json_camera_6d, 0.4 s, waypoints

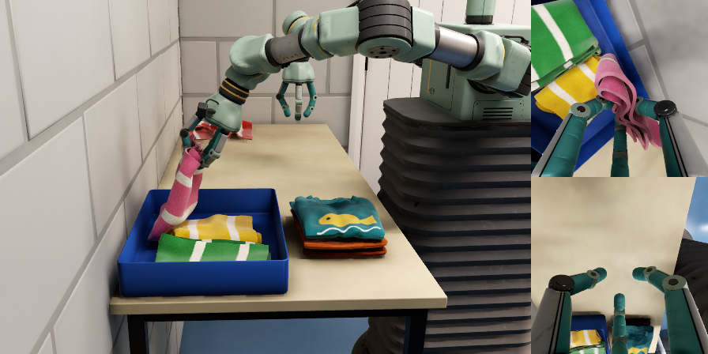R 92 -184 1570, -1 95 31, 87 16 -47, 44, tips 0 -30 147, 26 15 147, -26 15 146. L -145 -36 1142, -49 84 23, -87 -45 -23, 12, tips 0 17 147, 10 -7 147, -11 -5 147. Base. Camera 506, 1 -95 -31
{"right": {"position": [0.092, -0.184, 1.570], "rotation": [0.499, -0.269, 0.824, 0.866, 0.162, -0.472], "gripper": 0.044, "thumb": [0.000, -0.030, 0.147], "index": [0.026, 0.015, 0.147], "middle": [-0.026, 0.015, 0.146]}, "left": {"position": [-0.145, -0.036, 1.142], "rotation": [0.088, 0.315, -0.945, -0.865, -0.446, -0.229], "gripper": 0.012, "thumb": [0.000, 0.017, 0.147], "index": [0.010, -0.007, 0.147], "middle": [-0.011, -0.005, 0.147]}, "base": [0.000, 0.000, 0.000]}

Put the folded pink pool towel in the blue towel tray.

{"right": {"position": [0.092, -0.184, 1.570], "rotation": [0.499, -0.268, 0.824, 0.866, 0.163, -0.472], "gripper": 0.044, "thumb": [0.000, -0.030, 0.147], "index": [0.026, 0.015, 0.147], "middle": [-0.026, 0.015, 0.146]}, "left": {"position": [-0.078, 0.021, 1.167], "rotation": [0.088, 0.317, -0.944, -0.817, -0.520, -0.251], "gripper": 0.000, "thumb": [0.000, -0.001, 0.138], "index": [-0.010, 0.006, 0.133], "middle": [0.011, 0.006, 0.132]}, "base": [0.000, 0.000, 0.000]}
